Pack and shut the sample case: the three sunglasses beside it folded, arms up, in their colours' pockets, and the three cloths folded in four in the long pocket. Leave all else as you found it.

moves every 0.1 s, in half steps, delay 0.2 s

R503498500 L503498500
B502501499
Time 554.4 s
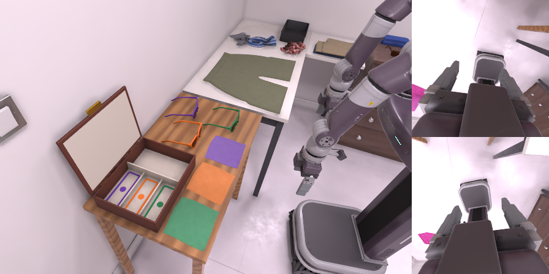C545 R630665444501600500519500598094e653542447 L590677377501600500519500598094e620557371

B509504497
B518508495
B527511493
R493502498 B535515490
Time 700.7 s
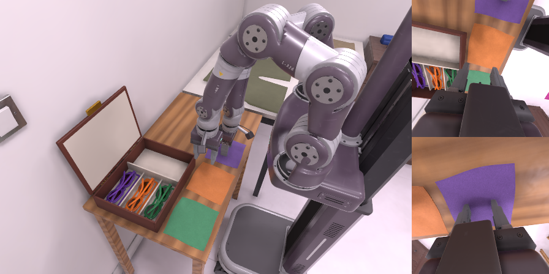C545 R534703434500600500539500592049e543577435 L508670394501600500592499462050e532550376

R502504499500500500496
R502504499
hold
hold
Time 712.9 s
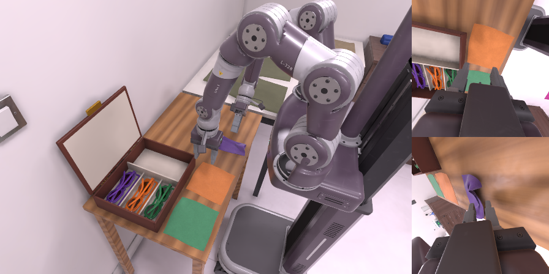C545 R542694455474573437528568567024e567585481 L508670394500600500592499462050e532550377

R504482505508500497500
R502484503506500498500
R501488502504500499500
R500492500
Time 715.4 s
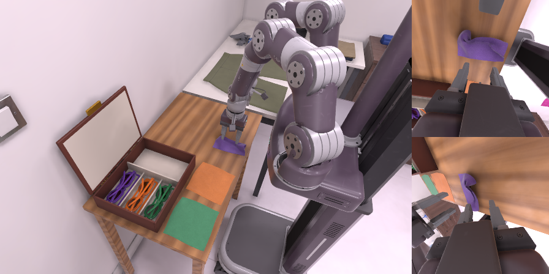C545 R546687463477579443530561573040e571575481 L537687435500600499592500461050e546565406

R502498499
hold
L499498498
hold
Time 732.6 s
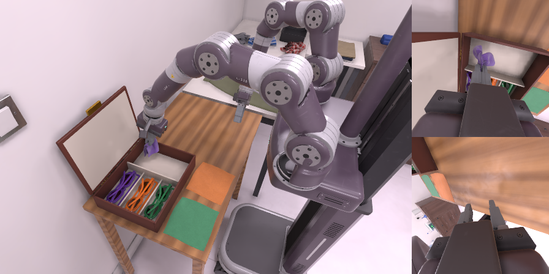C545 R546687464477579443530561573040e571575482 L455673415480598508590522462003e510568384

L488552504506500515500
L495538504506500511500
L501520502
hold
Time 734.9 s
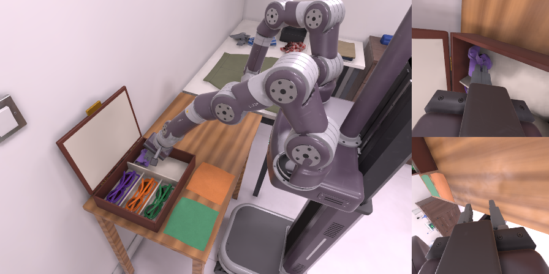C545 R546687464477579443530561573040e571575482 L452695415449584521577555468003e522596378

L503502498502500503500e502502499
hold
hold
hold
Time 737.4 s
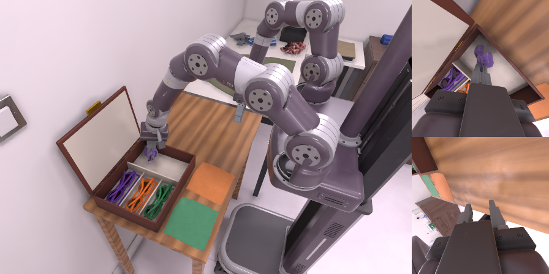C545 R546687464477579443530561573040e571575482 L456683415478597507596520519003e505571389

L504498502506468491500
L502498503504468492500
L502498503504468495500
L501500504504468495500
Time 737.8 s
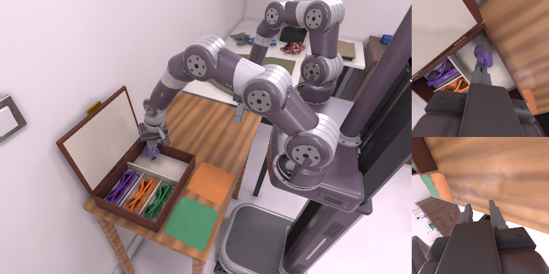C545 R546687464477579443530561573040e571575482 L457683415484598507590512542003e504572389

L499500506503468498500
L496500508503468498500
L496500508504468495500
L496502511504468495500
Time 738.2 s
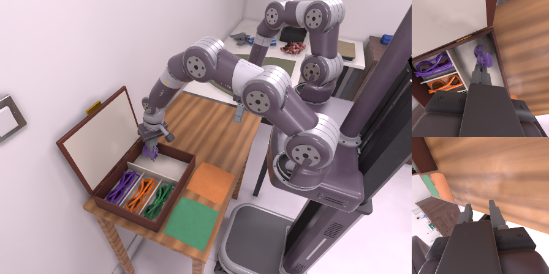C545 R546687464477579443530561573040e571575482 L457683417485599505578509562003e504573390

L494502512505468496500
L494504512505468496500
L493502510505466496500
L491504512504466495500
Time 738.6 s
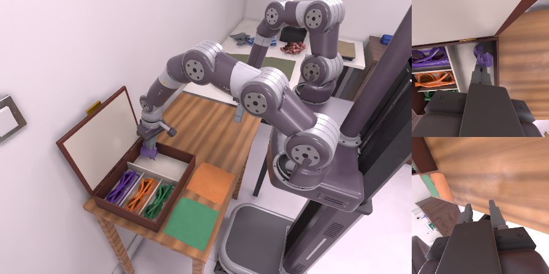C545 R546687464477579443530561573040e571575482 L455684419488599504562504578003e503576391

L491504512503470498500
L494504509503478498500
L498502507502484499500
L500500503502492499500
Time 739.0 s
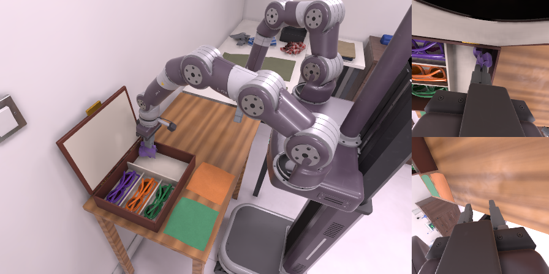C545 R546687464477579443530561573040e571575482 L454685422489599504543501590003e502580392

L502498499
hold
hold
hold
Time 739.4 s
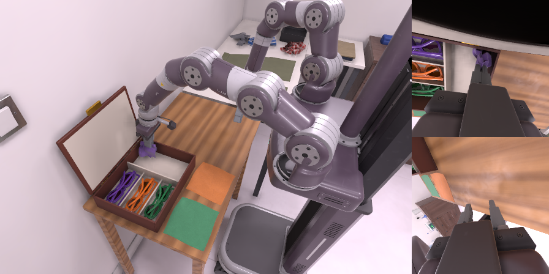C545 R546687464477579443530561573040e571575482 L453685423490599504539500592003e502581393

hold
L501502502
L501506502
L501512504
L501516504
L501518504
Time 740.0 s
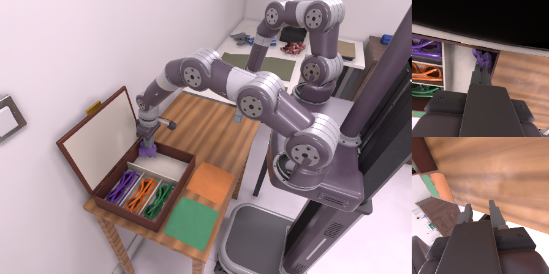C545 R546687464477579443530561573040e571575482 L453686423490599504539500592003e502582393

L498516501
L498512494503498498500
L496506488509498496500
L495502484509500496500
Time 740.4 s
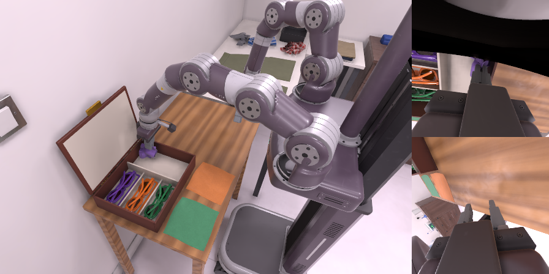C545 R546687464477579443530561573040e571575482 L453690424490599504539500592003e502585394

L493500480508500497500
L493498480508500497500
L494500482510500497500
L494502482510500497500
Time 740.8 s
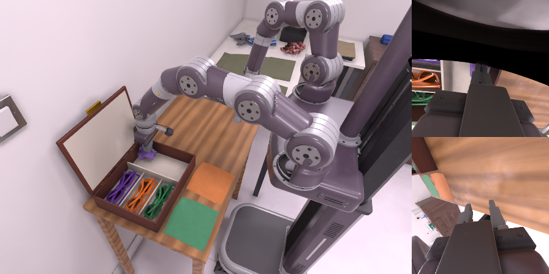C545 R546687464477579443530561573040e571575482 L452691421493599510538493592003e499586390

L496504481511500494500
L497506482511500494500
L495506484514500495500
L494506485514500495500
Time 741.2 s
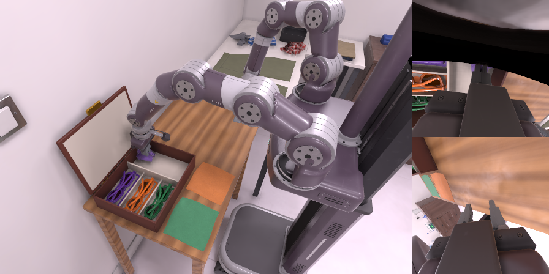C545 R546687464477579443530561573040e571575482 L450692418496598517538485591003e497586386

L495506484514500495500
L496508485512500493500
L496508485514500495500
L496510485514500495500
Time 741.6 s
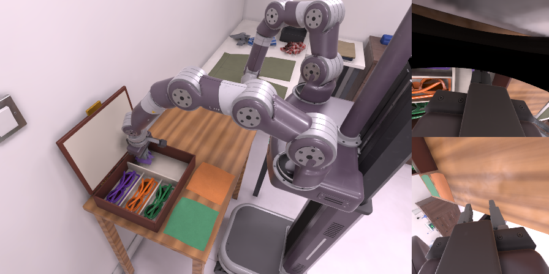C545 R546687464477579443530561573040e571575482 L449693415500596527537475589003e495588381

L498510487514498495500
L496510488514498495500
L496510488514500495500
L498510487514500495500
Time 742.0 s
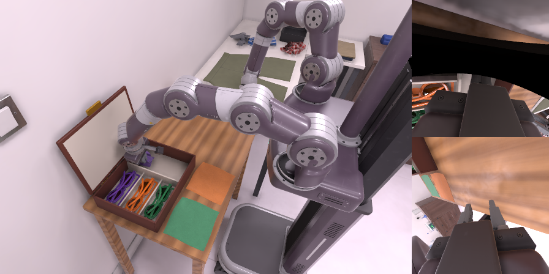C545 R546687463477579443530561573040e571575482 L448696412504593537536464586003e492593375

L498510487514500495500
L497508490512500496500
L500506493509500496500
hold
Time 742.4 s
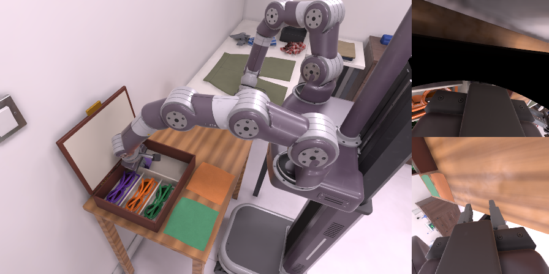C545 R546687463477579443530561573040e571575482 L447698410507589544535456583003e491597372

hold
hold
L499506496
L502504499502498499511
L503498500
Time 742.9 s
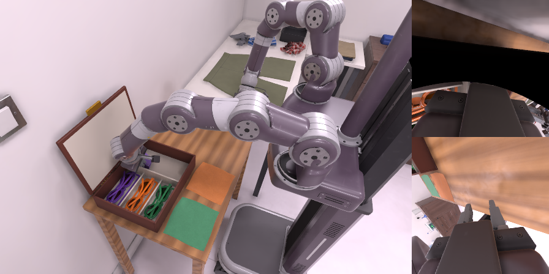C545 R546687464477579443530561573040e571575482 L447698410508588547535454582003e490599370

L503492500499500498510
L502490496496500498500
L500482490494500502500
L499478488492498503500
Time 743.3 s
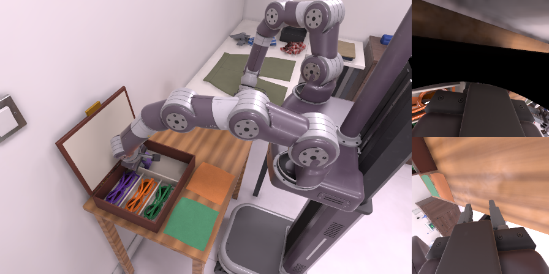C545 R546687464477579443530561573040e571575482 L447697411508588546534454582014e490598371

L499478488491498504500
R502498499 L499480488488500504500
L500480490488500504503
L501480492488500504500
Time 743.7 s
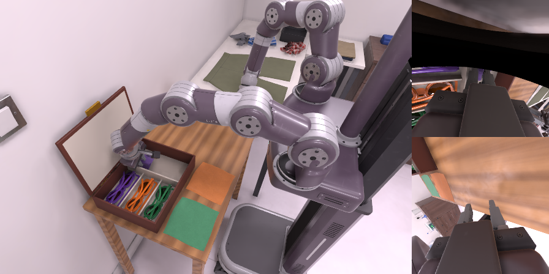C545 R546687463477579443530561573040e571575482 L447693409505591541534460585015e491593371

L501478494489500506503
L504480495489500506500
L505480496489500506504
L505480496490500503500
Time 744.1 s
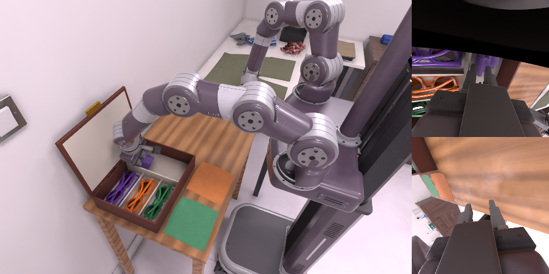C545 R546687463477579443530561573040e571575482 L447689408502594533536468588021e492587373

L505478496490500503503
L505478496488500504500
L508480497489500506500
L506484498492500503500
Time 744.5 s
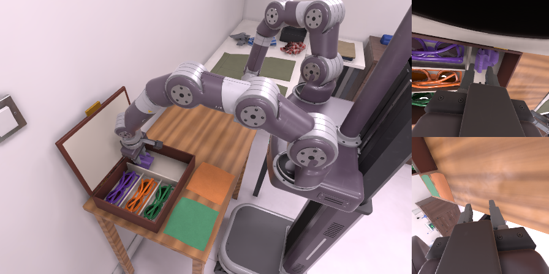C545 R546687463477579443530561573040e571575482 L447685407500597526536476590028e494582375

L505488496494500502500
hold
L502496499500500500503
hold
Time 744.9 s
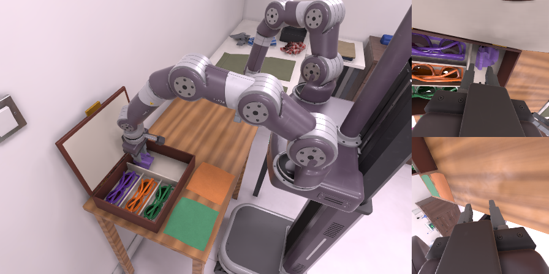C545 R546687463477579443530561573040e571575482 L448683407497598520537482591028e496578377

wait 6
L504498499
hold
hold
hold
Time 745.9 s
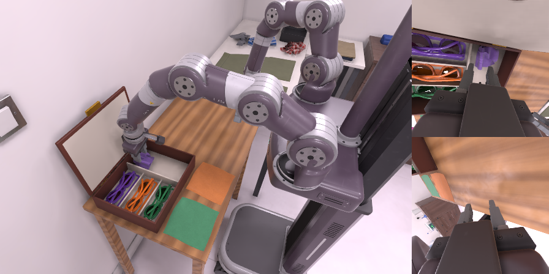C545 R546687463477579443530561573040e571575482 L448683407498598521537482591031e496577377

L501502504497500502500
L503504510495500504500
L503508518493502508500
L503510520492502509500
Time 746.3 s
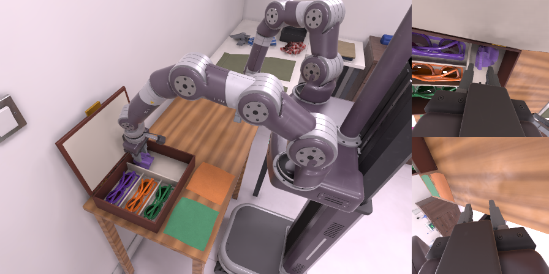C545 R546687463477579443530561573040e571575482 L448683407497598519537483591031e496578378

L504510522490500510500
L502508523490500510500
L504510525492500509500
L502510523493500510500
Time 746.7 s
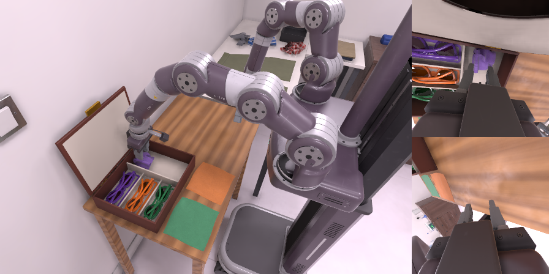C545 R546687463477579443530561573040e571575482 L449685412491599513538492592031e498579383

L503508518493500508500
L504506512495500506500
L502502506
hold
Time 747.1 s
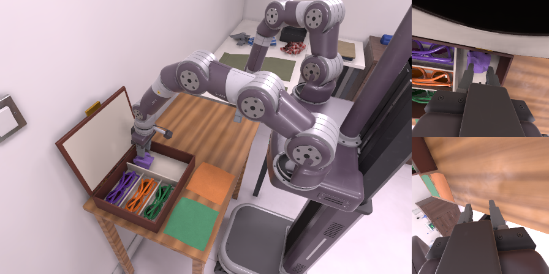C545 R546687464477579443530561573040e571575482 L449688416485599507539499592031e500581388

hold
hold
L502502496500500500494
L502506496500500500481
L502512496
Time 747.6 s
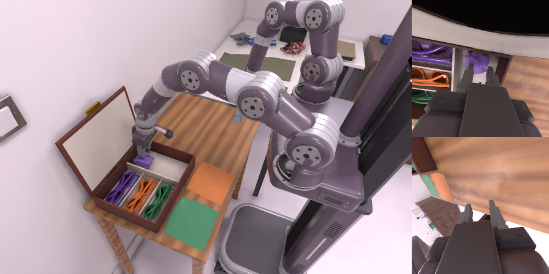C545 R546687464477579443530561573040e571575482 L449688417484599507539500592031e500581389

L505516496500500500495
L504518495
L502516496
L502516496
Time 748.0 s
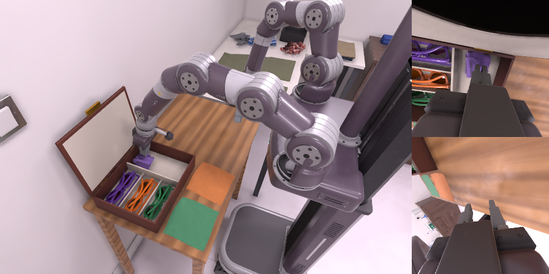C545 R546687464477579443530561573040e571575482 L449690417484599506539500592004e500583389

L502516496
L501516494
L500516493500500500505
L498512487500500500505
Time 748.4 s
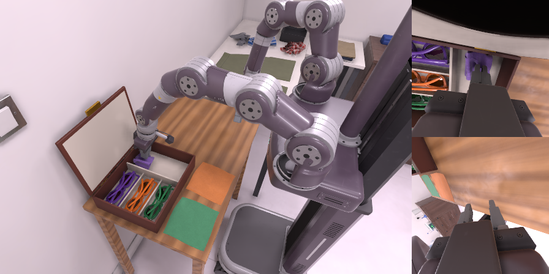C545 R546687464477579443530561573040e571575482 L450694416484599506539500592004e499586389

L495508484500500500497
L494504482
L494504482
L494504482500500503506
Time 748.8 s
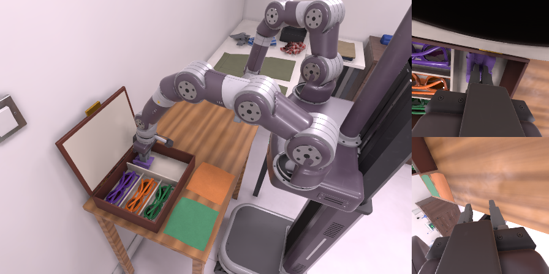C545 R546687464477579443530561573040e571575482 L449697414485599506539500592000e498588388

L494504482
L496502485500500500500
L497502490
L498500494
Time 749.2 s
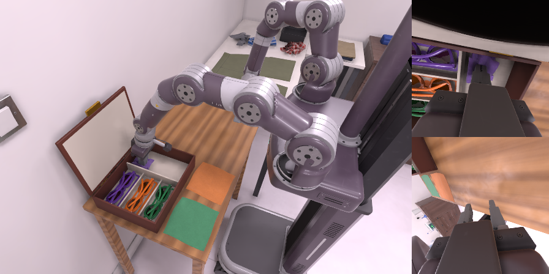C545 R546687464477579443530561573040e571575482 L447698411483598506539501592002e497589386

hold
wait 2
L503500498
L500502497
L500502497
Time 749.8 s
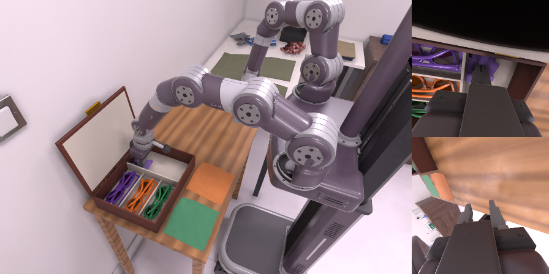C545 R546687464477579443530561573040e571575482 L447699409484599506539500592002e497589385

L500502497
L502504499
L502504499
L502502499
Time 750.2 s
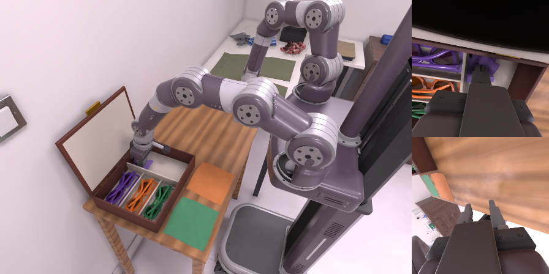C545 R546687463477579443530561573040e571575482 L447700409484599506539500592002e497590385

L500502497
L500504497
L500506497501500502500
L502498499500500500500
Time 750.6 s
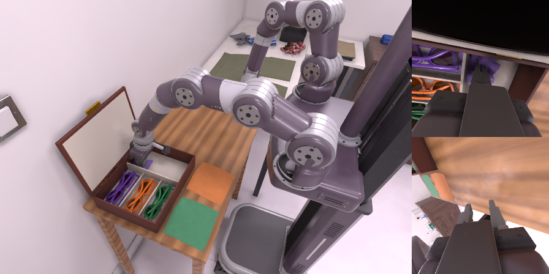C545 R546687463477579443530561573040e571575482 L447700409484599506539500592002e497591385

hold
hold
hold
hold
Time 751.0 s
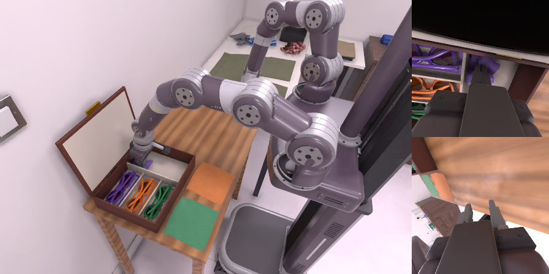C545 R546687464477579443530561573040e571575482 L447700409484599506539500592002e497591385

hold
L502496499501500502500
L502490499
L503482500
L501476502
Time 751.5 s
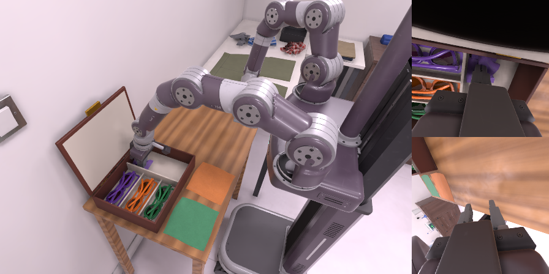C545 R546687464477579443530561573040e571575482 L447700409484598507539500592002e497590385

L501472504
L503474508500500500505
L504480512
L503486518502500499505
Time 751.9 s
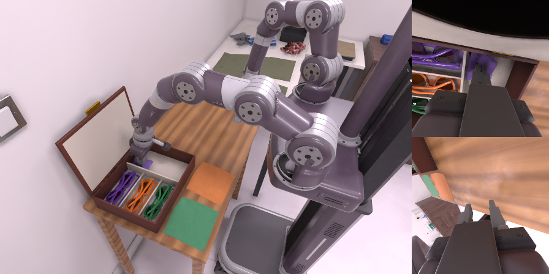C545 R546687463477579443530561573040e571575482 L447695410483598507539500592004e497587385

L504490522
L505494524
L505496524
L504496522
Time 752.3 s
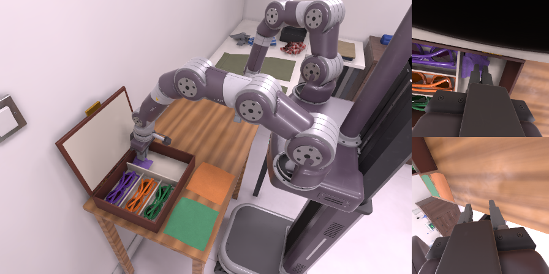C545 R546687463477579443530561573040e571575482 L447693414484598507539500592008e498585387

L503496518
L504496512500500500505
hold
L500498500
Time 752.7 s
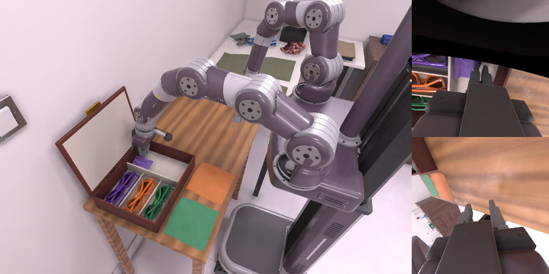C545 R546687464477579443530561573040e571575482 L448692419484598507538500592010e499586390

L500498497501500502497
hold
L502498499
hold
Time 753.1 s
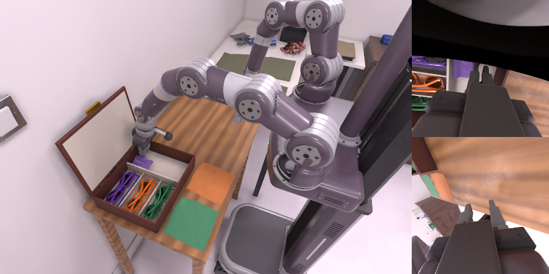C545 R546687464477579443530561573040e571575482 L448692419484598507539500592010e500586390

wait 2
L498498494
L497498490500500500503
L495498486500500500503
L492498483500500500494
